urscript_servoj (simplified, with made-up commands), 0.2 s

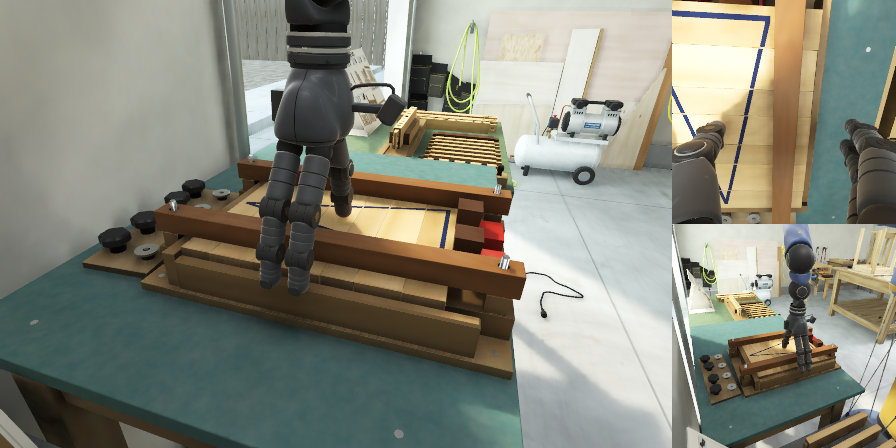R joints 96 17 -122 109 -58 -4 75, 647 -1 95, -1 2 -100, -24 97 2, 152, tips 0 -90 178, 15 89 178, -15 89 179. Torso joints 851. Base. Camera 416 316 310, 49 -74 -46, -83 -55 1
servoj([1.6798, 0.3017, -2.1364, 1.8941, -1.0106, -0.0614, 1.3029])
rq_move(0)
set_thumb([0.000, -0.090, 0.178])
set_index([0.015, 0.089, 0.178])
set_middle([-0.015, 0.089, 0.179])
set_torso([0.851])
set_base([0.000, 0.000, 0.0000])

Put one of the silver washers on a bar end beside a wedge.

servoj([1.6807, 0.3021, -2.1357, 1.8949, -1.0113, -0.0606, 1.3034])
rq_move(5)
set_thumb([0.000, -0.084, 0.177])
set_index([0.015, 0.081, 0.178])
set_middle([-0.015, 0.082, 0.179])
set_base([0.000, 0.000, -0.0003])
